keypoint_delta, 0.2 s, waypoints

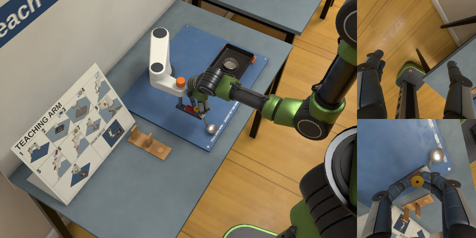R 80 1196 881, 0 100 -1, 52 -1 -85, 20, tips 0 -19 145, 12 18 147, -12 18 146. L -250 1133 199, -12 99 8, -19 -10 98, 126, tips 0 75 145, 12 -74 147, -12 -74 147. Base. Camera 2092, 1 82 57, 100 -1 0

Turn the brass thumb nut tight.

R500500500508499485491499513t500520490i500484493m500485494 L500500500500500499500500500 B500500500
